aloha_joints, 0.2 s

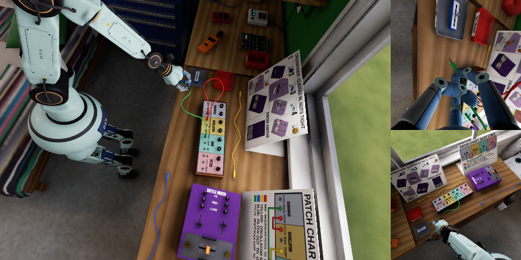R joints -8 12 126 -27 -1 67, 500 77 995, 57 10 -82, 71 -56 42, 14, tips 0 28 99, 6 6 146, -8 3 146. Torso joints 280. Base. Camera 434 -517 1759, 10 42 -90, 99 -10 6
[-0.138, 0.210, 2.206, -0.468, -0.019, 1.171, 0.10, 0.000, 0.028, 0.099, 0.006, 0.006, 0.146, -0.008, 0.003, 0.146, 0.280, 0.000, 0.000, 0.000]

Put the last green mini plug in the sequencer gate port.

[-0.081, 0.211, 2.257, -0.162, -0.180, 0.693, 0.00, 0.000, 0.027, 0.099, -0.004, 0.003, 0.141, 0.003, 0.003, 0.141, 0.280, 0.000, 0.000, 0.000]
